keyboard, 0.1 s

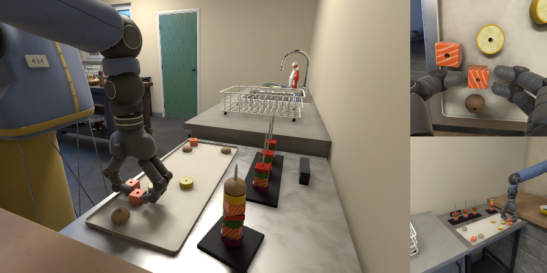R -164 319 449, 1 100 -1, 95 -2 -30, 42, tips 0 -33 159, 15 32 160, -15 32 160. Camera 340, 0 34 94, 100 -1 0

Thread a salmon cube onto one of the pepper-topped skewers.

> f4 w1
